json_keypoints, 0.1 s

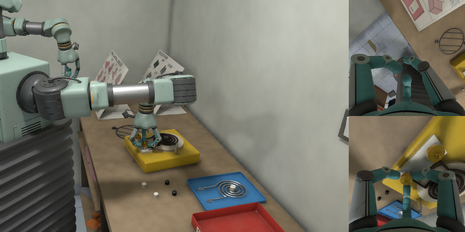R 440 -266 82, 0 0 -100, 93 -36 0, 28, tips 0 -24 132, 18 11 132, -19 11 132. L 536 216 240, 26 0 -97, 68 -71 18, 10, tips 0 -1 147, 16 -9 108, -17 -9 108. Base. Camera -585 -945 756, 81 44 -40, 50 -86 8
{"right": {"points": [440.3, -265.6, 202.1, 418.0, -257.0, 82.1, 462.7, -274.4, 82.2], "thumb": [0.0, -23.8, 131.9], "index": [17.8, 10.6, 131.6], "middle": [-18.8, 10.6, 132.0]}, "left": {"points": [505.2, 216.3, 355.7, 546.1, 205.6, 242.4, 525.7, 226.6, 237.0], "thumb": [0.0, -0.5, 146.7], "index": [16.3, -9.5, 108.5], "middle": [-16.8, -9.4, 107.9]}, "base": [0.0, 0.0, 0.000]}

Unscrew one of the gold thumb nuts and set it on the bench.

{"right": {"points": [440.0, -266.3, 200.9, 426.2, -246.0, 80.9, 453.6, -287.0, 80.9], "thumb": [0.0, -23.5, 131.3], "index": [18.6, 11.0, 131.4], "middle": [-19.4, 10.5, 131.5]}, "left": {"points": [505.2, 216.3, 354.8, 546.0, 205.6, 241.5, 525.6, 226.6, 236.0], "thumb": [0.0, -0.6, 146.5], "index": [16.2, -9.5, 108.8], "middle": [-16.9, -9.4, 107.8]}}
